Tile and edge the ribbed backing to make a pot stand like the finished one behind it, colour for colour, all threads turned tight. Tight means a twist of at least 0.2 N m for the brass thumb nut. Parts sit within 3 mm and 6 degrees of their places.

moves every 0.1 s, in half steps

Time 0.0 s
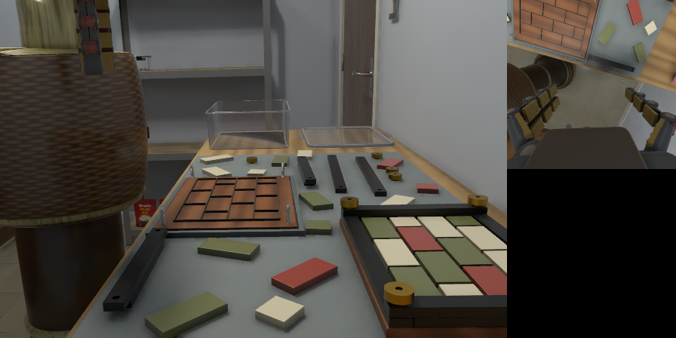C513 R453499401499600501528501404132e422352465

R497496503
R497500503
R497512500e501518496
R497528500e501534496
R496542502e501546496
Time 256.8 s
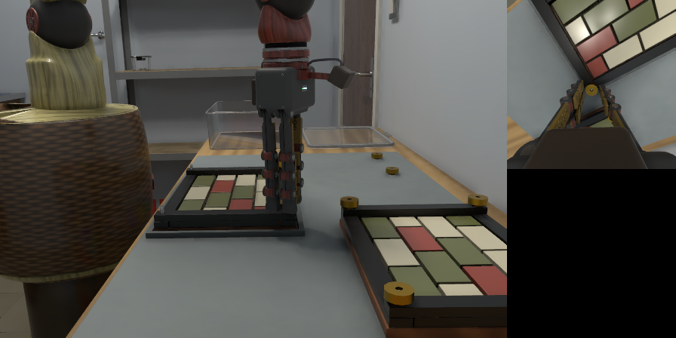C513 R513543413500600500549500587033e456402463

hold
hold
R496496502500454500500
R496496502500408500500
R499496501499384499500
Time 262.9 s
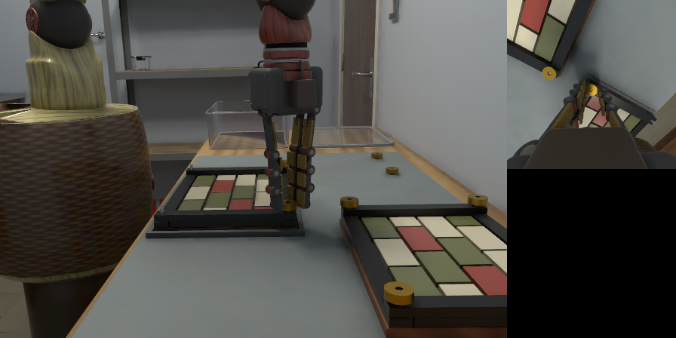C513 R513544413499600499409499458024e456402464

R499496501501618496500
R499496501500618497500
R499496501500618497500
R499496501500618497500
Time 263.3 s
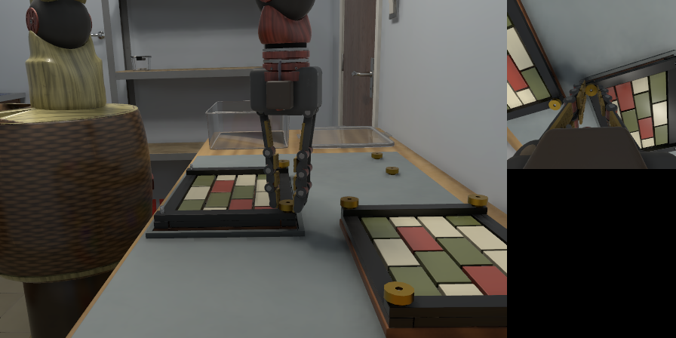C513 R513544413499600500408499539024e456402463

R499496501500618497500
R499496501500618497500
R499496501500618497500
R499496501499620499500
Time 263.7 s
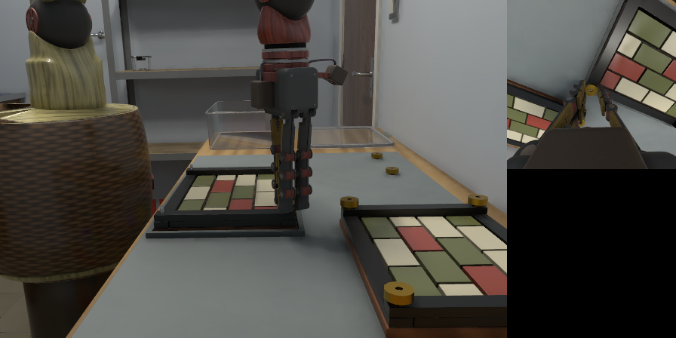C513 R513544413500600500457500590024e456402463

R499496501500620500500
R499496501500618500500
R499496501500612497510
R497496500499574499508
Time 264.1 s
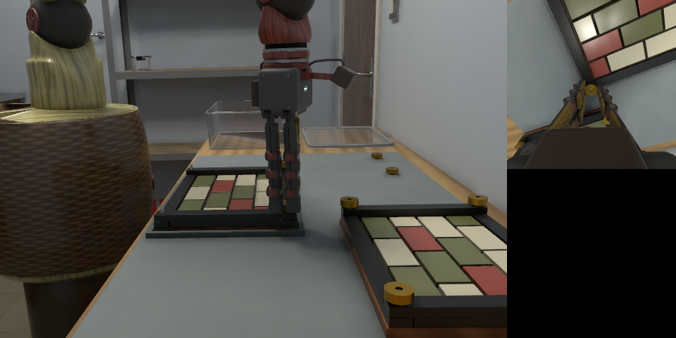C513 R514544413500600500543500590024e456402463

R496496502500532500500
hold
hold
hold
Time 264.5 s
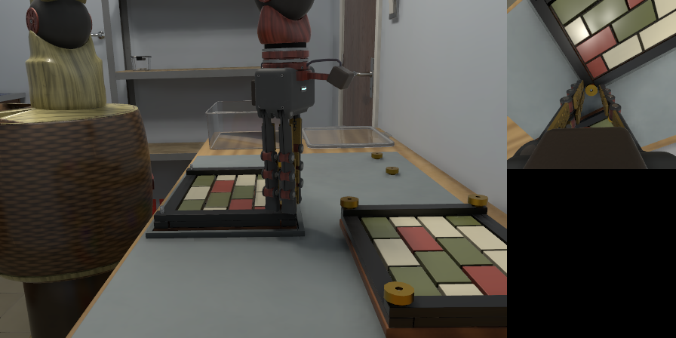C513 R513544413500600500549500587033e456402463

hold
hold
R499496501500456500500
R499496501500412500500
R497496500499390499500
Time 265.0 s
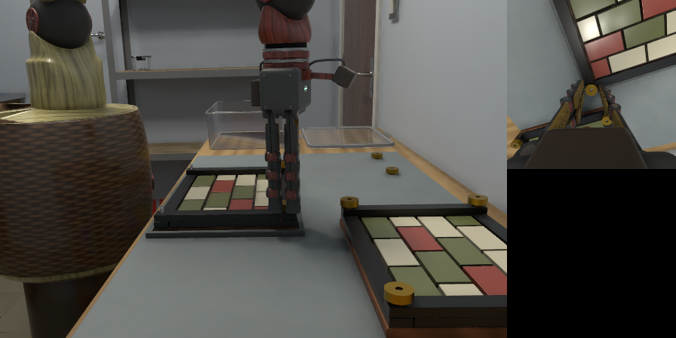C513 R513544413500600500522500598032e456402463

R496496502499396499500
R496496502500432500500
R499496501500472500500
hold
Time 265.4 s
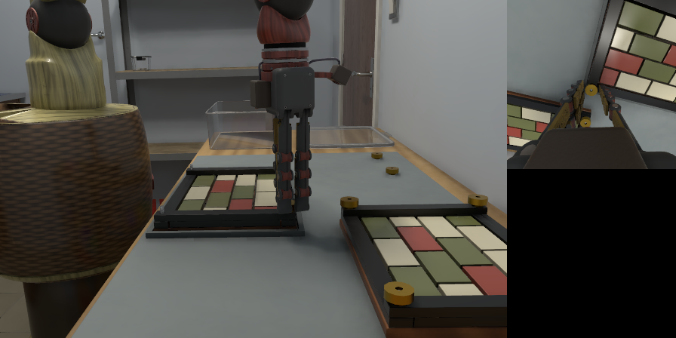C513 R513544413500600500473500596033e455402463

R499496501500500500480
hold
hold
hold
hold
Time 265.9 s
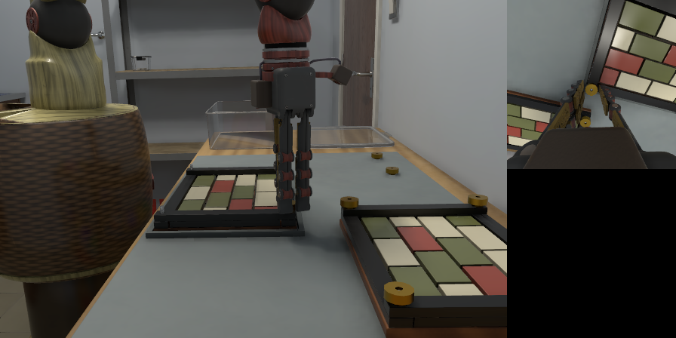C513 R513544413500600500472500596030e456402463

hold
hold
hold
hold
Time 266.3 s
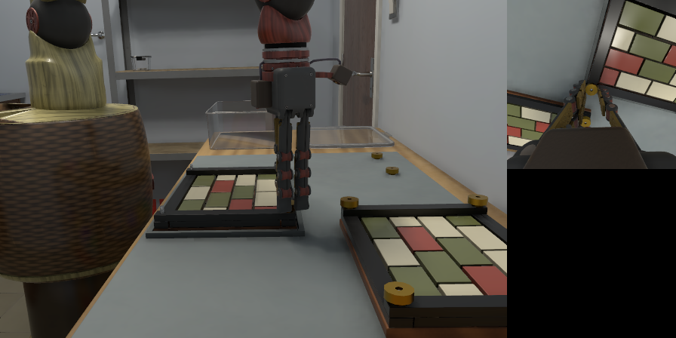C513 R513544413500600500472500596024e456402463

hold
R496496502500508500500
R496496502500544500500
R496496502500584500500
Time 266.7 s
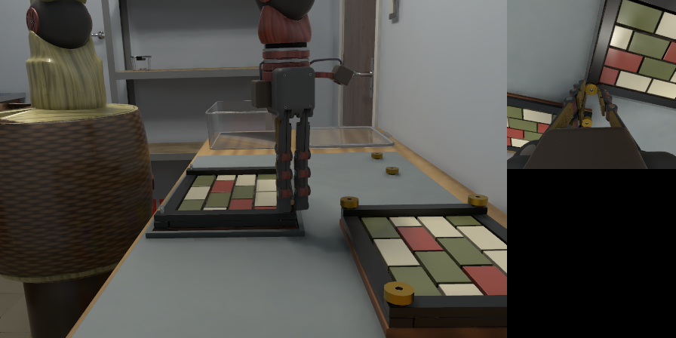C513 R513544413500600500476500597024e456402463

R496496502500610500500
R496496502500608500510
R494496503500574500509
hold
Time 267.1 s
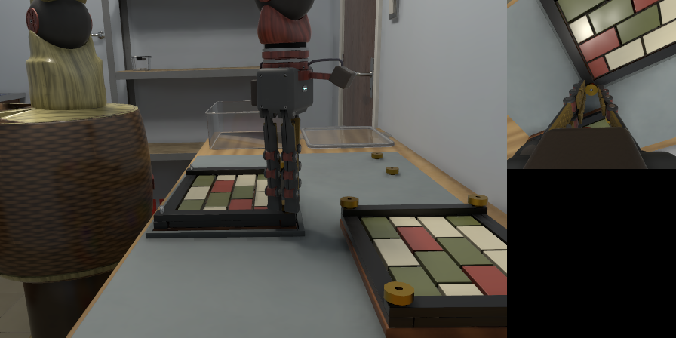C513 R513544413500600500546500589024e455402464

R499496501500508500500
hold
hold
hold
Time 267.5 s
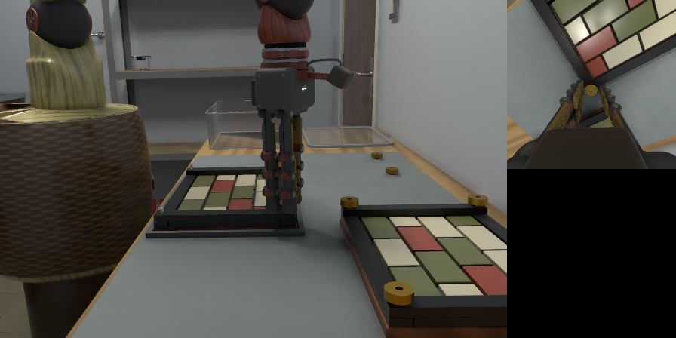C513 R513544413500600500549500587033e455402464

hold
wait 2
R499476504500498500509
R503458508500494500500
R521450530499482499500
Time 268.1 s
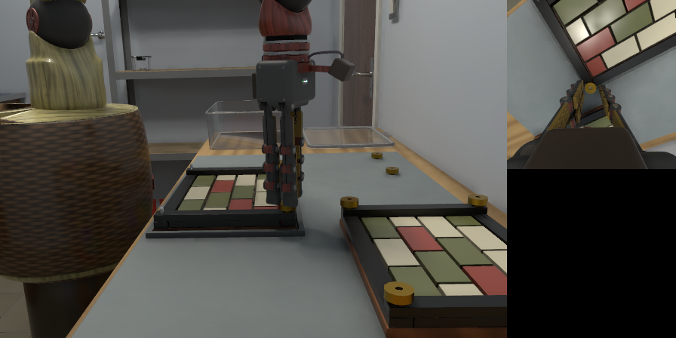C513 R514540413500600500547500588033e454400465

R538462555500468500500
R553472572500460500500
R558482576500458500500
R556488575500460500500
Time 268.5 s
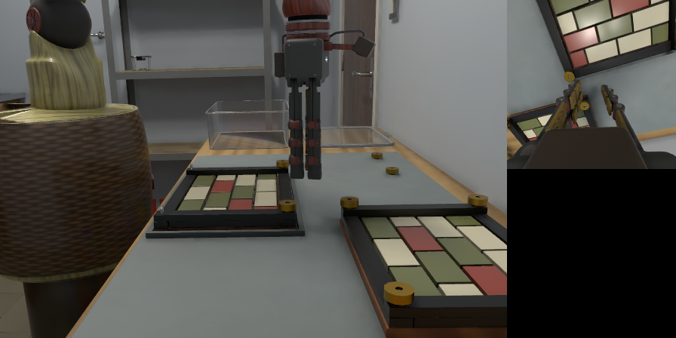C513 R524534426500600499524501597042e457397473

R555490573500460500500
R556492575501460499500
R555492576501458499500
R555494576501460499500
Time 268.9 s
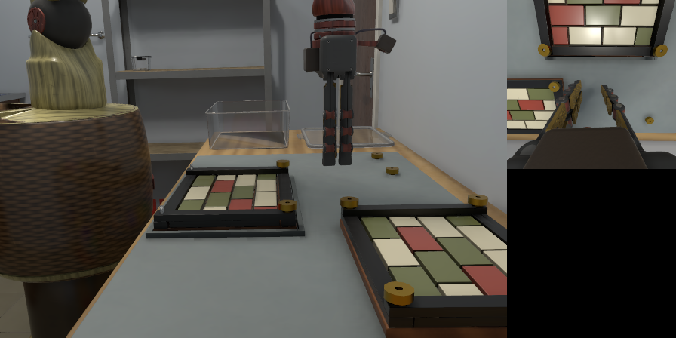C513 R534533439500600499499501600042e463398480

R555496576500460500500
R558498576500460500500
R558500576501458499500
R555502576503460500500
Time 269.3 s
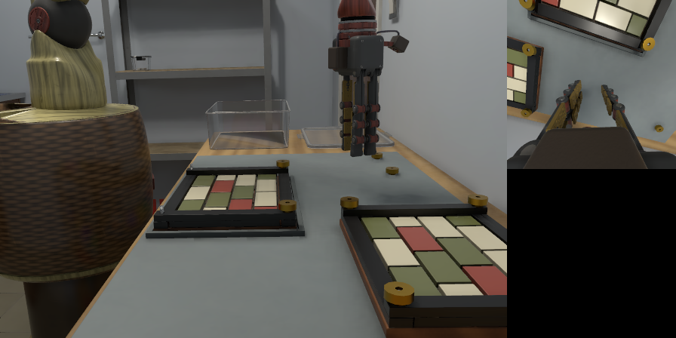C513 R548534456500600499466501594042e469400487

R555502576501460499500
R556504575501460499500
R556506575501460499500
R555510573500460500500
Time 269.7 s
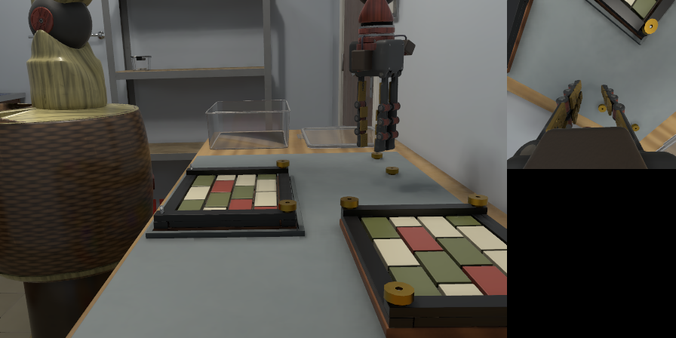C513 R560535472500600500441500581042e476404494

R553514575500460500500
R553518572500460497500
R549524568500460497500
R534532548501468499500
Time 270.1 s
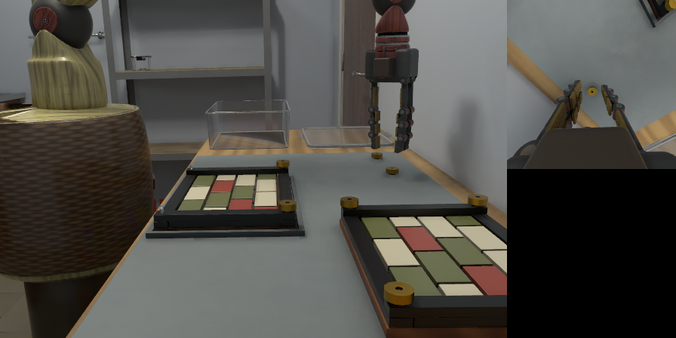C513 R571539486500600499420500561042e484411501

R519534529501478499500
R506524511501490499500
R499510504
R497502500
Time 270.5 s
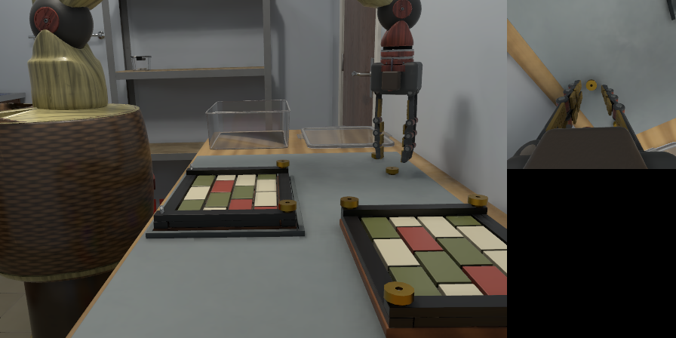C513 R574545490500600500415500552042e487416502

Re511504500
hold
hold
hold
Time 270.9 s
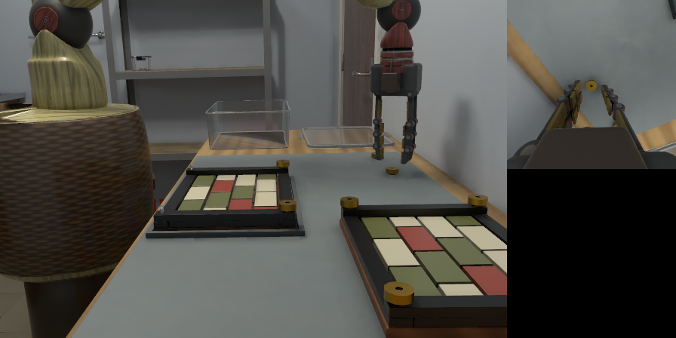C513 R574546490500600500415500552042e488416502

hold
R496498502500484500500
R496502502500468500500
R499506501500462500500
